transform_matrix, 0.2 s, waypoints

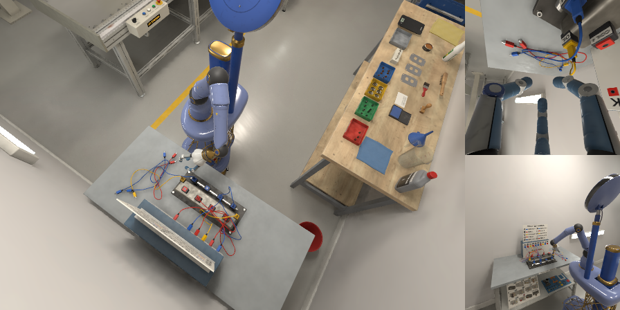R 413 165 188, 42 -61 -67, 90 16 42, 40, tips 0 -28 147, 24 14 147, -25 14 147. Base. Camera 665 532 1315, -35 -15 -92, -54 84 7
matrix: 0.150 0.895 0.420 0.413 0.776 0.157 -0.612 0.165 -0.613 0.417 -0.671 0.188; gripper: 0.040; thumb: 0.000 -0.028 0.147; index: 0.024 0.014 0.147; middle: -0.025 0.014 0.147
base: 0.000 0.000 0.000

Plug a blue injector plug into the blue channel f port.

matrix: 0.001 0.963 0.271 0.421 0.693 0.194 -0.695 0.130 -0.721 0.188 -0.667 0.192; index: 0.025 0.014 0.147
